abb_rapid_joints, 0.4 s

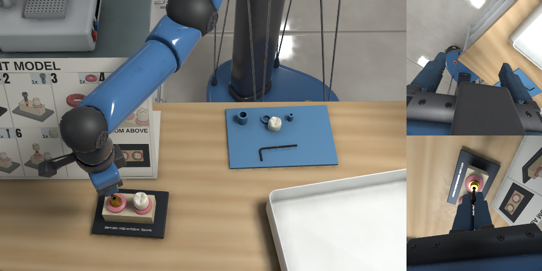R joints 66 40 60 0 -100 -150, 312 -747 150, 0 0 -100, -99 12 0, 9. L joints -21 48 66 0 -114 21, 638 -2 267, 0 0 -100, 0 -100 0, 94. Torso joints 808. Base. Camera 758 -809 1039, -42 28 -86, 56 83 -1
T_ROB_R: MoveAbsJ [66.4,39.8,59.7,-0.2,-99.6,-149.8], vmax, fine, tool0;
T_ROB_R: g_MoveTo 8.7;
T_ROB_L: MoveAbsJ [-21.3,47.7,66.2,0.0,-113.9,21.3], vmax, fine, tool0;
T_ROB_L: g_MoveTo 94.0;
Set_torso [808.2];
Set_base [0.0,0.0,0.0];

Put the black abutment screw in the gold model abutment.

T_ROB_R: MoveAbsJ [66.3,39.6,59.2,-0.2,-99.0,-149.6], vmax, fine, tool0;
T_ROB_R: g_MoveTo 0.2;
